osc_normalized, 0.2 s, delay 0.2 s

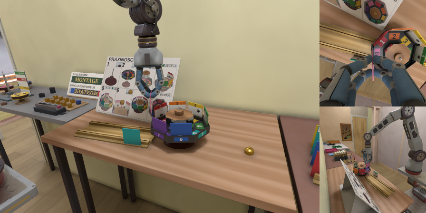R 739 -213 185, 0 0 -100, 49 -87 0, 0, tips 19 -7 146, 18 7 146, -18 7 146, -18 -7 146. Base. Camera 228 -565 380, 79 49 -37, 51 -86 -5

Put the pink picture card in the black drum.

[0.000, 0.000, -0.075, 0.000, 0.000, 0.000, 1.00, 0.000, 0.000, 0.000, 0.000, 0.000, 0.000, 0.000, 0.000, 0.000, 0.000, 0.000, 0.000, 0.000, 0.000, 0.000]
